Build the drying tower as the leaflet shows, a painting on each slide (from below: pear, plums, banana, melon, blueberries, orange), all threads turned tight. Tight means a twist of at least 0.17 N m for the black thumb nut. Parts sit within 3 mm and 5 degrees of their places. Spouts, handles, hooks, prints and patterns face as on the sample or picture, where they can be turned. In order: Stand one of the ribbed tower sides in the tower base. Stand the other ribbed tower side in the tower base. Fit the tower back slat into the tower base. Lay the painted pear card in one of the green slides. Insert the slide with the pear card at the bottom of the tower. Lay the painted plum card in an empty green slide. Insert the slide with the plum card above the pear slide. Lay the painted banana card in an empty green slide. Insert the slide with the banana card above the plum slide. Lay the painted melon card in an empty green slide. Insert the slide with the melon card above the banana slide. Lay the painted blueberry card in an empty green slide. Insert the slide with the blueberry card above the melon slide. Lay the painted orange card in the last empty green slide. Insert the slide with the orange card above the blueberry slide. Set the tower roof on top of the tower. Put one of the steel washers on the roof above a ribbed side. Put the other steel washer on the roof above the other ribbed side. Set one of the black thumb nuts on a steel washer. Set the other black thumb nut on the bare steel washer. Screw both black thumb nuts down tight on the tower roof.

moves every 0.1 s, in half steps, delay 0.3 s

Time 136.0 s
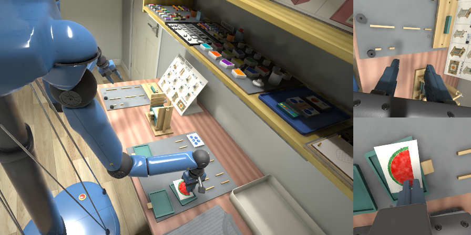C540 R553731389500600500592500540019e474677375 L440692542544585529582449525046e389681460

R500500500500500500530
hold
hold
R500500500
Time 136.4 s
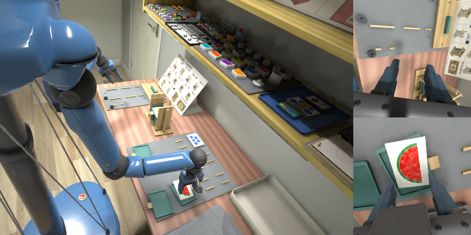C540 R551729388501600500592499539078e472678374 L440692542544585529582449525046e389681460

R498502504502500501497
R493508521504500500500
R485518539507500499500
R481522550510502498500
R481518549510502498500
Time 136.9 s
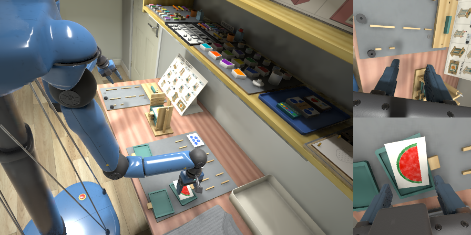C540 R550730390500600502592499539078e472678375 L440692542544585529582449525046e389681460

R488510528507500499500
R497504507
hold
hold
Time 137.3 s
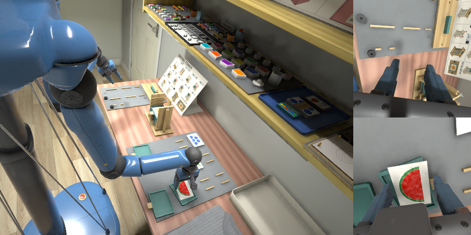C540 R547734399502600507592496538075e468679375 L440692542544585529582449525046e389681460

hold
hold
hold
hold
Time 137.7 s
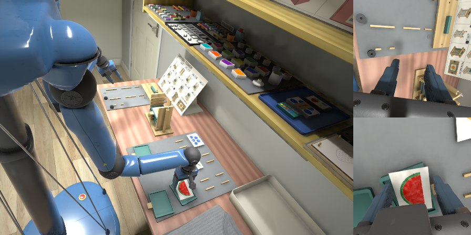C540 R547734399502600508592495538075e468679375 L440692542544585529582449525046e389681460

R498506499
R496512498
R498512499
R500508500
R500506500
R500506500
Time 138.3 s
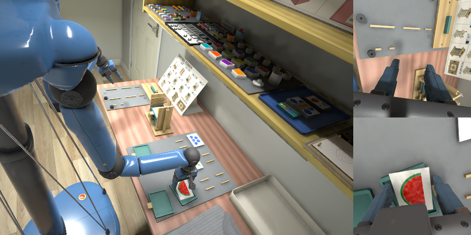C540 R546736399502600508592495538075e468679375 L440692542544585529582449525046e389681460

hold
hold
hold
R500500500500502500497
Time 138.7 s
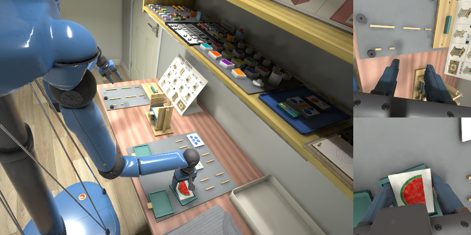C540 R546738399502600508592495538075e468679375 L440692542544585529582449525046e389681460

hold
R498500499500500500500
hold
R500500500500500500497
hold
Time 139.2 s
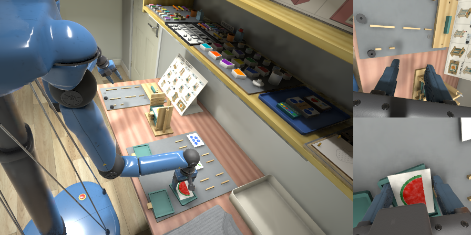C540 R547738399502600508593495537075e468679375 L440692542544585529582449525046e389681460

hold
hold
hold
hold
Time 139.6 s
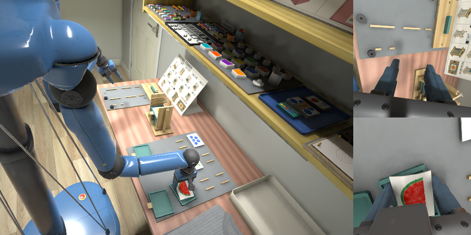C540 R547738399502600508593495538070e468679375 L440692542544585529582449525046e389681460

R494478498
R483460488
R456470466503500503500
R429488443504502506500
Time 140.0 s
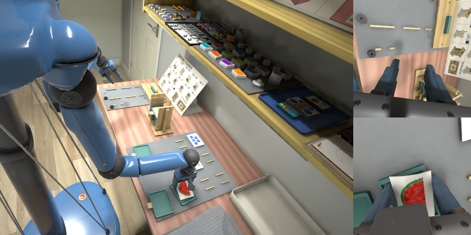C540 R546736399502600508593495538070e467679375 L440692542544585529582449525046e389681460

R414494431503502508500
R415494433503500508500
R430496446502500505500
R449498461502500505500
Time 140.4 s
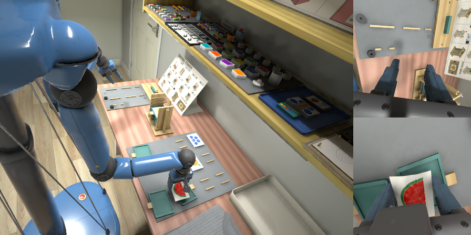C540 R532731388499599510593497537070e455681371 L440692542544585529582449525046e389681460

R476500481
R494502493
hold
R500500500
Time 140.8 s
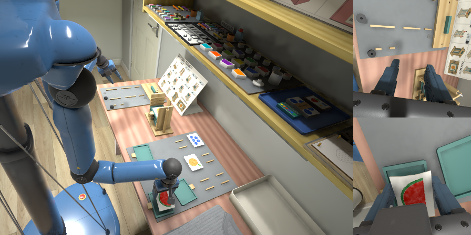C540 R521731380496599512593500537070e444681370 L440692542544585529582449525046e389681460

hold
hold
hold
R499498502
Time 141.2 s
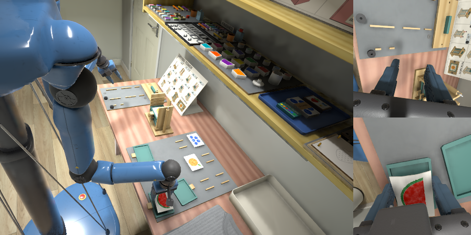C540 R521731379495599512593500537070e444681370 L440692542544585529582449525046e389681460

hold
R498500499
hold
hold
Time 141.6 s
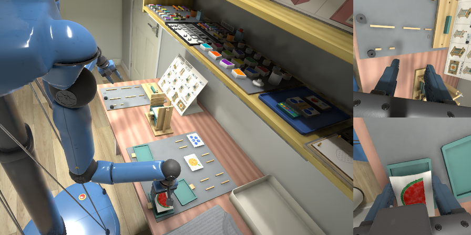C540 R521731380495599512593500537070e444681370 L440692542544585529582449525046e389681460

R500516500
R500530500
R500528500
R500520500498502499506
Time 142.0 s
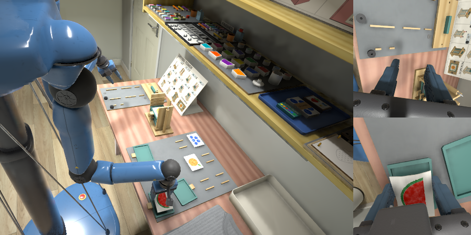C540 R521732379495599512593500537070e444681370 L440692542544585529582449525046e389681460

hold
R500502500500500500500
hold
hold
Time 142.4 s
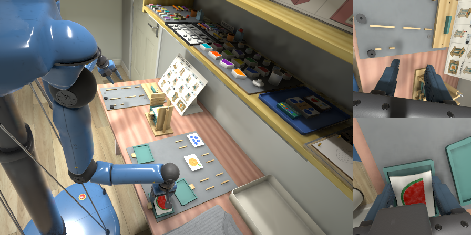C540 R521737380495599511593500536076e444681370 L440692542544585529582449525046e389681460

hold
R489482489496500498500
R473466476491500496460
R455478459485500494460
R442496451483500493460
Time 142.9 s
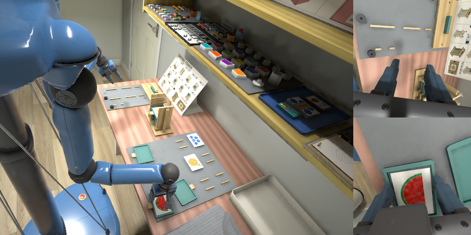C540 R520735379496599510593500536076e443681370 L440692542544585529582449525046e389681460

R461502468489500495500
R488500488496500498466
hold
hold
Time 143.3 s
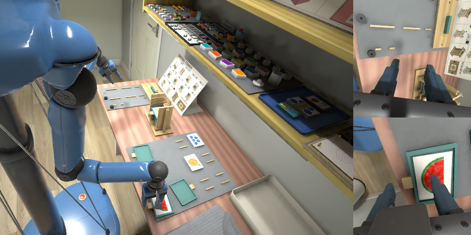C540 R510732370500600500593499536044e431680370 L439692542545585529582449525046e389681460

hold
hold
hold
R498514499
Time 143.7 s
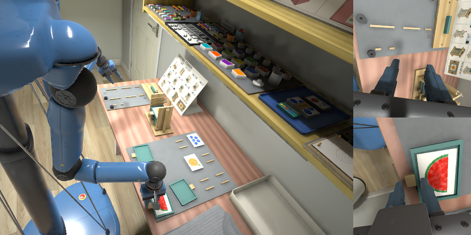C540 R511733370500600500593500536032e430680370 L440692542544585529582449525046e389681460

R498528499
R498528499499500502500
R500520500
R500510500
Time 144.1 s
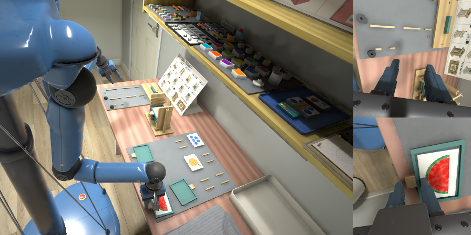C540 R510736370500600500593500536032e430680370 L440692542544585529582449525046e389681460

hold
R498502499500500500489
hold
hold
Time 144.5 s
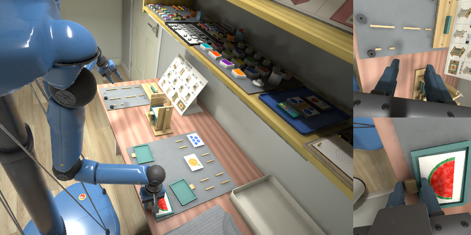C540 R510738370500600500593500536032e430680370 L440692542544585529582449525046e389681460

hold
hold
hold
R500502500500500500494
